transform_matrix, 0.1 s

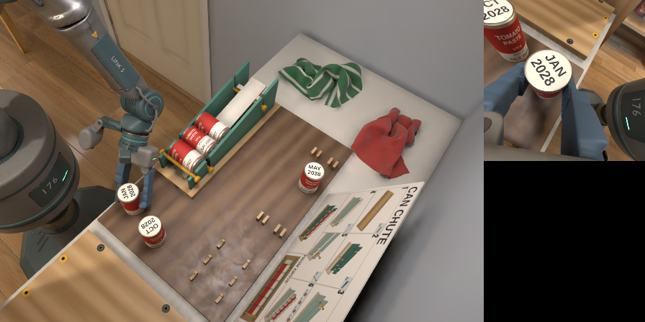R 414 -9 54, -1 -71 -70, -100 2 0, 53. Base. Camera 786 -282 885, -13 50 -86, 94 33 5
matrix: -0.018 -1.000 -0.012 0.414 -0.704 0.021 -0.710 -0.009 0.710 -0.004 -0.705 0.054; gripper: 0.053
base: 0.000 0.000 0.000

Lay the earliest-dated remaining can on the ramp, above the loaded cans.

matrix: -0.019 -1.000 -0.011 0.414 -0.705 0.021 -0.709 -0.009 0.709 -0.006 -0.705 0.057; gripper: 0.043
